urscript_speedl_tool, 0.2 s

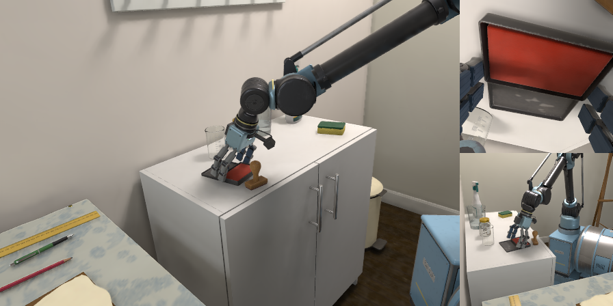R -31 424 890, -32 92 23, -60 -1 -80, 114. Camera 441, -3 39 92, 100 8 0

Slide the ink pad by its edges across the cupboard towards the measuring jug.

speedl(in_tool([0.041, -0.125, -0.017, 0.22, 0.00, 0.60]), a=5)
rq_move(34)
